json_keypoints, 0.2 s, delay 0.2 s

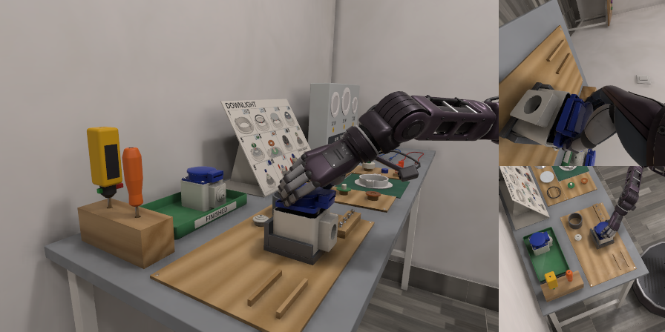R 513 -17 102, 66 -4 -75, 1 100 -4, 63, tips 14 3 105, 14 79 105, 3 78 106, -9 79 103, -23 73 92. Base. Camera 131 372 283, 80 -56 -23, -57 -82 0
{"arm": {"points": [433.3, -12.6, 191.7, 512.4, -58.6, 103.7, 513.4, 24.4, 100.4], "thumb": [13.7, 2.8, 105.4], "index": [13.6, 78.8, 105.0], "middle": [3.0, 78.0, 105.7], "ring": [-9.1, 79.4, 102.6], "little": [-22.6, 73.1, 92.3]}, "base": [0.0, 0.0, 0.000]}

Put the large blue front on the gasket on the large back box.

{"arm": {"points": [430.8, -18.0, 184.3, 511.5, -52.3, 95.5, 513.1, 16.0, 96.9], "thumb": [13.3, 30.8, 103.4], "index": [13.6, 63.6, 106.1], "middle": [3.5, 68.8, 104.7], "ring": [-9.0, 76.0, 102.7], "little": [-22.9, 74.2, 91.6]}, "base": [0.0, -0.1, 0.000]}
